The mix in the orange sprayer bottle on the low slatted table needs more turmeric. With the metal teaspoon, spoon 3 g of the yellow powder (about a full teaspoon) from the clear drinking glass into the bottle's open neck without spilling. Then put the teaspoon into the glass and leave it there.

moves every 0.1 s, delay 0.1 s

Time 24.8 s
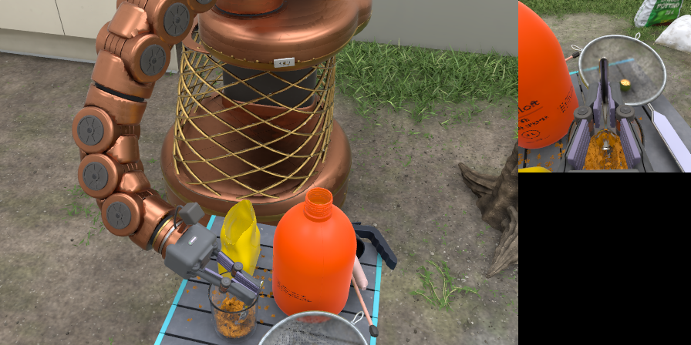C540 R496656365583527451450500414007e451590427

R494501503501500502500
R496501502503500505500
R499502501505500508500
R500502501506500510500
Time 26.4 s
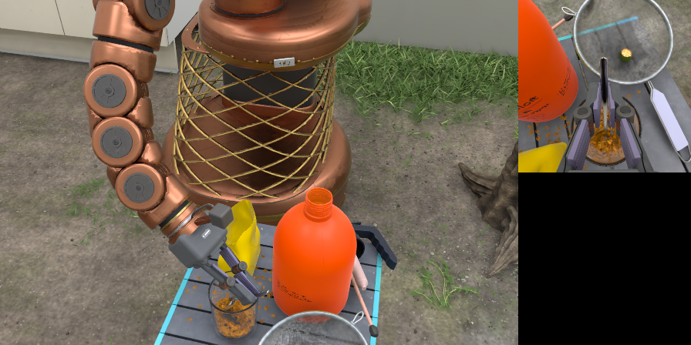C540 R495657365567563461449500414007e455569424

R506499496506500510500
R506501496506500511500
R506500496506500511500
R507499495507500512500
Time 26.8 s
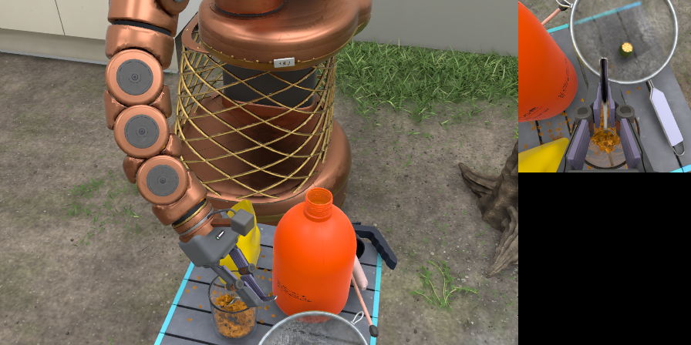C540 R498657363557575467450500413007e462561420

R506498495507500512500
R508497496508500513500
R508497496509500515500
R508492496507500512500
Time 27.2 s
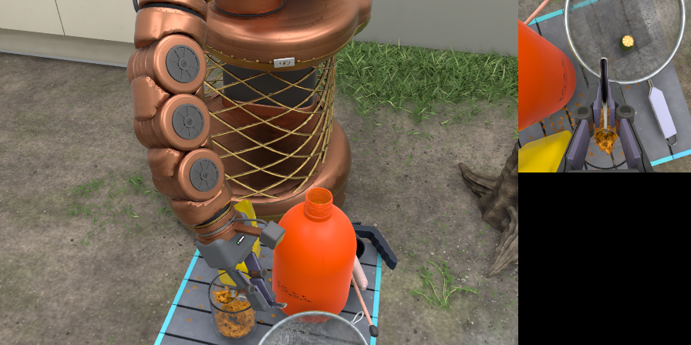C540 R501656361541588476450500413007e474555416

R506484497504501508500
R505473499503501505500
R506464501502500503500
R512458504502499503500
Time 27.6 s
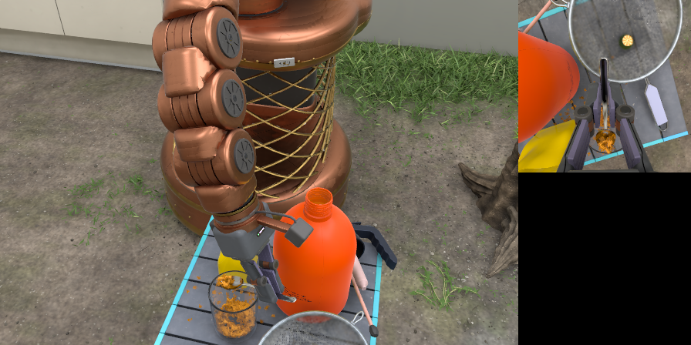C540 R504647361530593482450499414007e483548415

R519455507503500504500
R527455509503500504500
R533460510503500503500
R538464512503500503500
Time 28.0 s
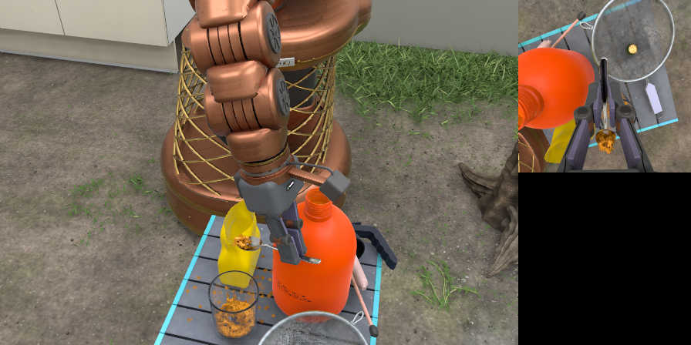C540 R513629364525595484450499414007e492534420

R542469514503499503500
R543475513502499503500
R543481513502500503500
R537492513503500503500
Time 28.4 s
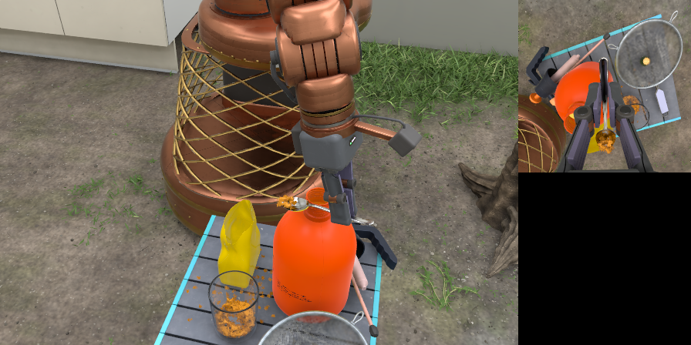C540 R530616369520597487450499413007e507523426

R529501511503500502500
R517504505
hold
hold
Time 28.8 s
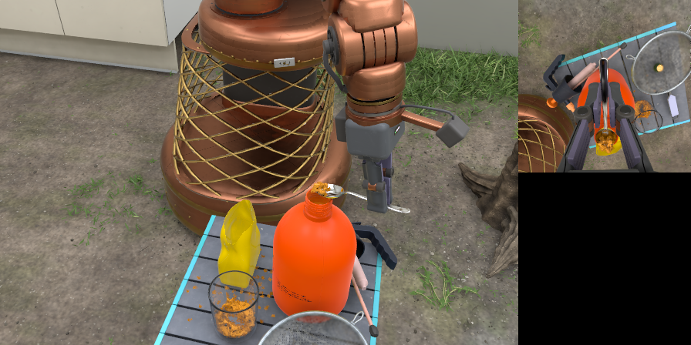C540 R540616373517598490450500414007e517523429

hold
hold
hold
R499497501496500494500
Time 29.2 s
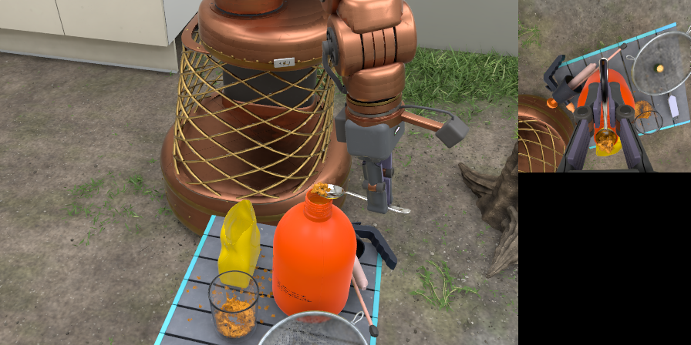C540 R540616373518598490450500414007e517523429

R498494502492500487500
R495491504491500484500
R494490504491500484500
R493489504490500484500
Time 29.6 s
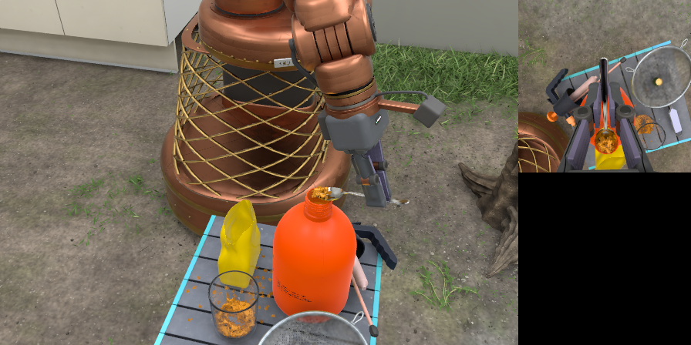C540 R539613373535591479450500414007e510519432

R492491504490500485500e458498510
R491491506491500485500e456503511
R490491506491500485500e452508510
R490493506491499484500e449514509
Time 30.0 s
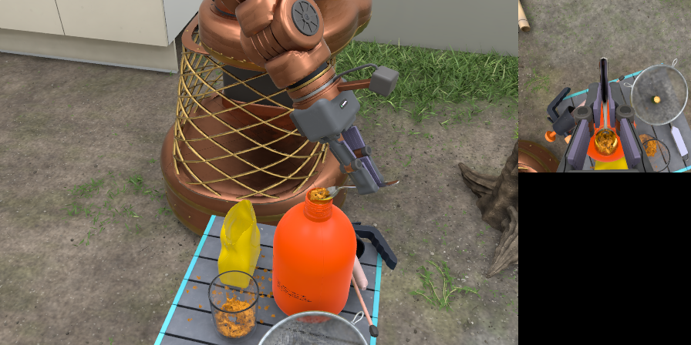C540 R535609376555577467449500414007e492517436

R489496506491499484500
R488497506490500484500
R488497507490500484500e450533515
R488496507491499484500
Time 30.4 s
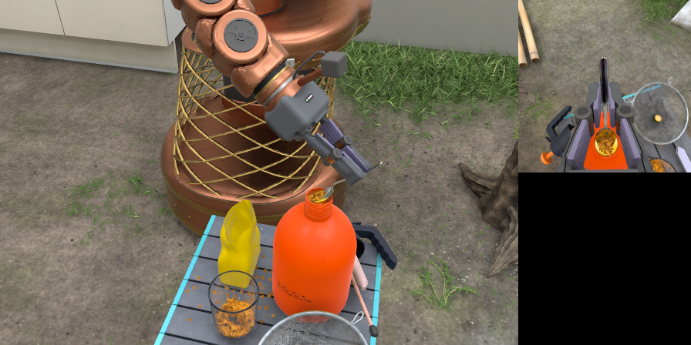C540 R531607378571556458449499414007e470526441

R488495507491499484500
R488496507490500484500
R488496508490500483500e470537513
R487497507491499484500e476533507
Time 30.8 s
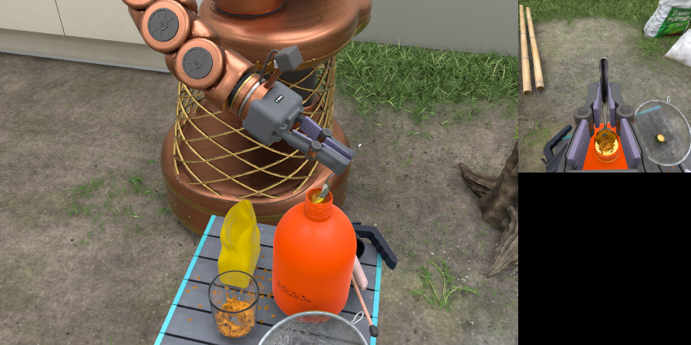C540 R526606382582532452449499414007e453542448

R488495506491499485500e482526503
R493486502
R498481498500500499500
R490488490502499504500e502478493
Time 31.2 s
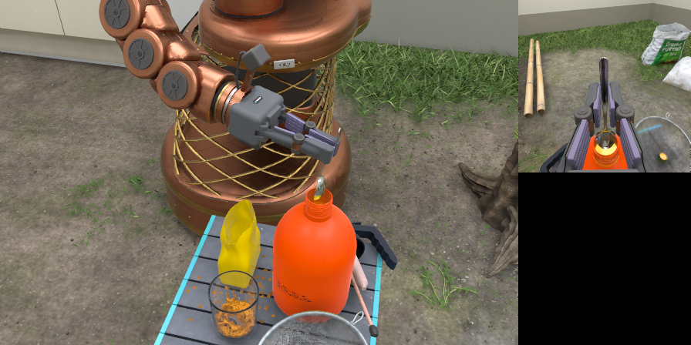C540 R522601383585514450449499414007e445551450

R475507484503499505500
R467522480503500505500
R467530480504501506500
R468535480504501506500
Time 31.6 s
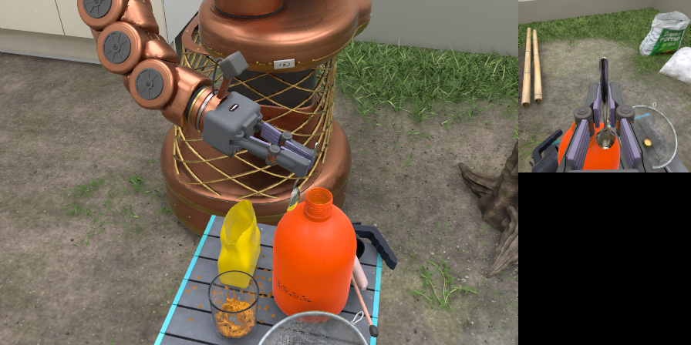C540 R511606376584522451450499413007e445546446

R470538481504500506500
R472541482503501506500
R475542485503501506500
R481542489503501506500
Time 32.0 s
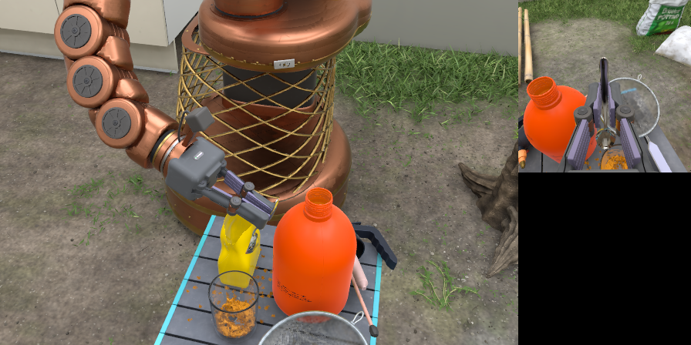C540 R499622368582532453450500413007e444554437

R486541492503501506500
R493526496
hold
hold
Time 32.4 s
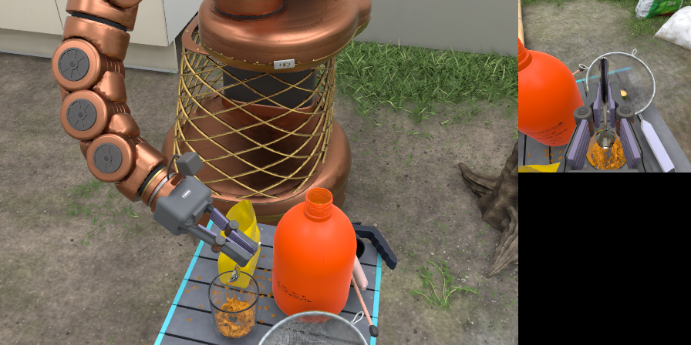C540 R494635366580538454450500413007e446564431

hold
R500518500501500502500
R499536500502500504500
R498542501502500504500
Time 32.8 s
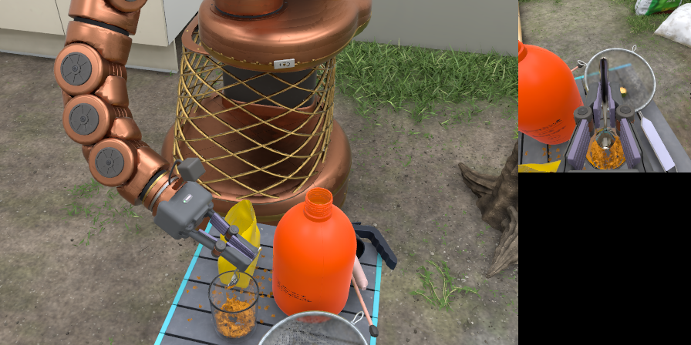C540 R494640366579540454450500413007e446565431

R496539503502501504500
R497531503502501503500
R498523502502500503500
R499516501502500503500
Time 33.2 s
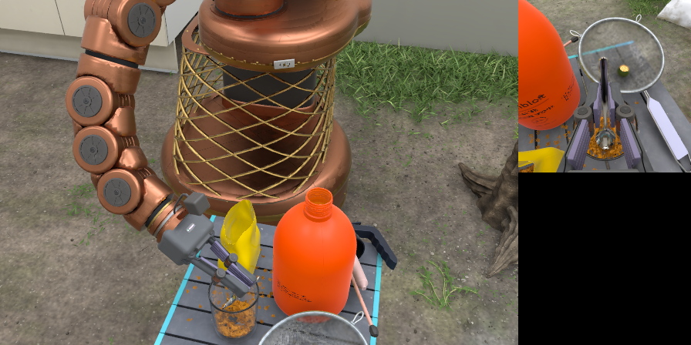C540 R493655366577545455450500414007e449576428

R500509500501501503500
R499504499
R499501499
hold
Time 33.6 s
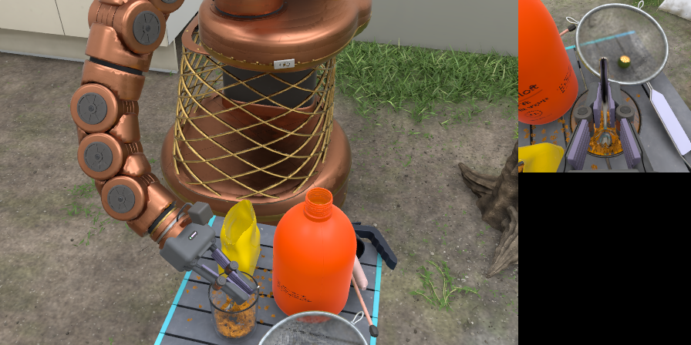C540 R493659366576548455449499414007e450578427

hold
hold
R500500500500499500507
hold
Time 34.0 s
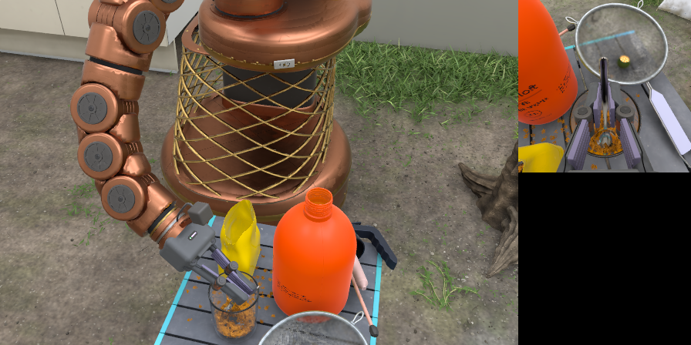C540 R493659366576548455449499414007e450578427

hold
hold
R499499501
R494494504
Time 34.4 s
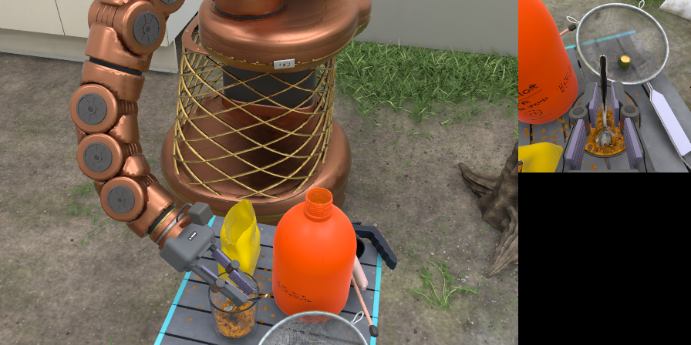C540 R493659366576548456450499413014e450578426

R488487507
R481476510
R478466513501500500540
R479456513501500500540
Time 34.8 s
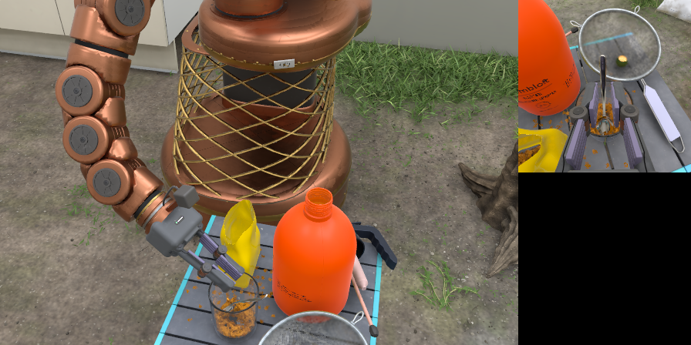C540 R487651370575548455450499414014e445573430

R484450511500500499540
R487446508500499499540
R491447507501499499540
R494450504500499500540
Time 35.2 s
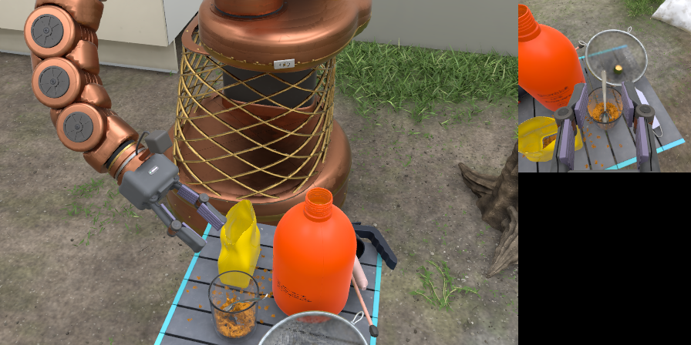C540 R480630374575548455449499414043e436555439

R496459503500499500540
R497475501500499499540
hold
R501500500
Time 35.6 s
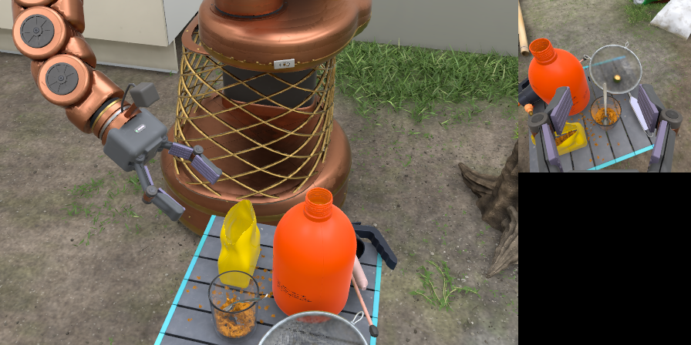C540 R478616375576548456450499414078e434542444

R501500500500500500500
hold
hold
hold
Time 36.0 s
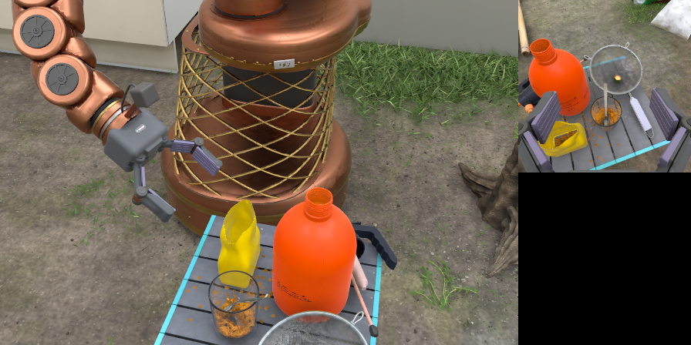C540 R478616375576548456450500414096e434542443

hold
hold
hold
hold
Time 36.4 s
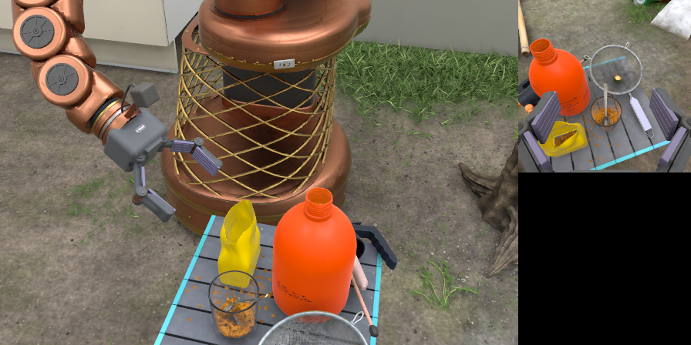C540 R478616375576548456450500414096e434542443

hold
hold
hold
hold
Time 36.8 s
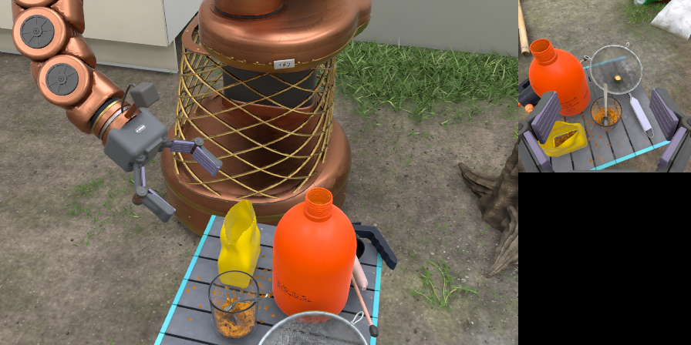C540 R478616375576548456450500414096e434542443

hold
hold
hold
hold
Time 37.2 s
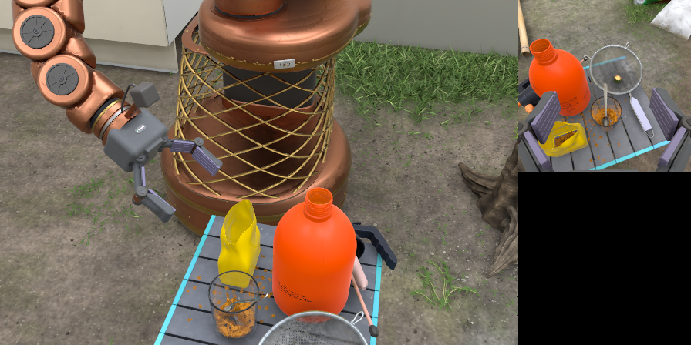C540 R478616375576548456450500414096e434542443

done
